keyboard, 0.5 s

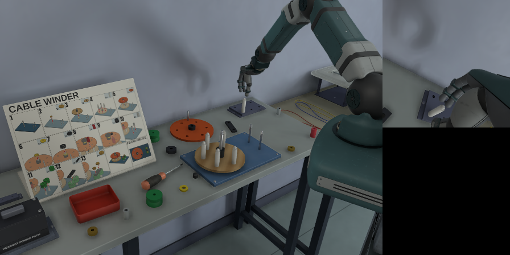R 255 644 1470, 0 100 -1, -27 1 96, 29, tips 15 25 124, 24 69 125, 6 69 125. Base. Camera 787, 2 49 87, 100 -3 0

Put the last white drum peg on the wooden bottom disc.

> d9 f24 w45 e2
